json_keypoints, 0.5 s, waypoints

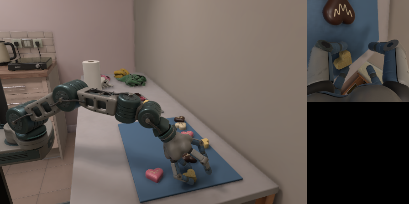R 722 -508 52, 60 -24 -77, 24 -86 46, 80, tips 0 -50 158, 49 0 157, 0 49 157, -49 0 157. Base. Camera 394 -1010 517, 29 89 -35, 95 -30 1
{"arm": {"points": [650.9, -478.8, 143.7, 710.3, -464.8, 29.0, 734.5, -550.2, 74.4], "thumb": [0.0, -49.7, 157.6], "index": [49.3, 0.0, 157.0], "middle": [0.0, 49.1, 157.1], "ring": [-49.5, 0.0, 157.3]}, "base": [0.0, 0.0, 0.000]}

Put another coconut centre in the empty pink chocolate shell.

{"arm": {"points": [650.7, -478.6, 144.2, 711.8, -470.2, 32.5, 732.8, -544.5, 72.1], "thumb": [0.0, -42.4, 158.1], "index": [42.8, 0.0, 157.6], "middle": [0.0, 42.6, 157.6], "ring": [-42.0, 0.0, 157.9]}}
